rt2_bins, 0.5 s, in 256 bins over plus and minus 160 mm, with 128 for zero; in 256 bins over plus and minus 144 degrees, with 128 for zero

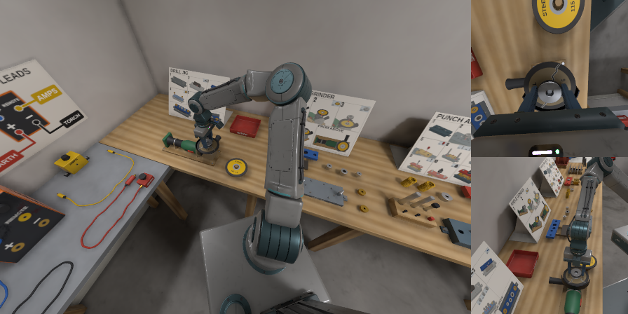R 563 112 122, 0 -1 -100, -79 62 -1, 47. Camera -4 127 699, 60 -17 -79, -27 -96 0

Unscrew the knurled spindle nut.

0 128 130 128 128 128 183 169
